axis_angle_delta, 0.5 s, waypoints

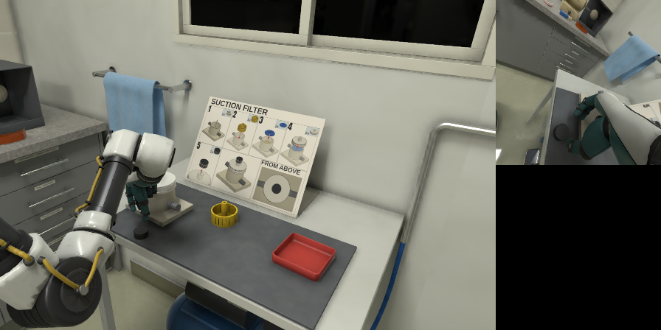R 451 -250 79, 0 0 -100, 69 72 0, 44, tips 15 18 124, 24 76 126, 6 76 125, -10 41 60, -22 40 55. Base. Camera -234 -650 568, 89 17 -42, 20 -98 4

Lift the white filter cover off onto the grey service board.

position: 6.7 0.4 9.2; rotation: 0.01 -0.01 -1.00 13.1; gripper: 4.3; thumb: 0.0 0.0 0.0; index: 0.0 0.0 0.0; middle: 0.0 0.0 0.0; ring: 0.0 -0.1 0.5; little: 0.1 -0.1 0.5
